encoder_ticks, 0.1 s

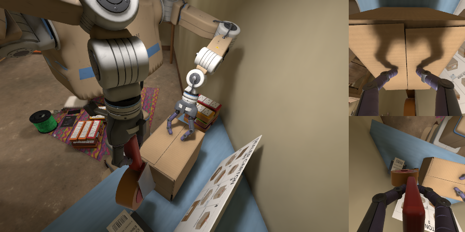R joints 127 23 -122 105 -72 27 57, 388 -242 398, 1 -9 -100, -33 94 -9, 15, tips 0 -6 145, 0 26 146. L joints 78 18 -96 102 -53 -13 -4, 351 2 234, 7 -47 -88, 99 15 0, 40, tips 0 28 146, 0 -28 146. Torso joints 722. Base. Camera 579 -340 741, -42 58 -70, 76 64 7
3497,2312,664,3242,1233,2354,2692,15,0,-6,145,0,26,146,2937,2250,952,3213,1440,1897,2003,40,0,28,146,0,-28,146,722,0,0,2048

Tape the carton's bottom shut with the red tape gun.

3503,2286,683,3262,1230,2358,2835,1,0,18,130,0,-11,128,2932,2246,948,3208,1442,1893,2001,39,0,27,146,0,-28,148,722,0,0,2048
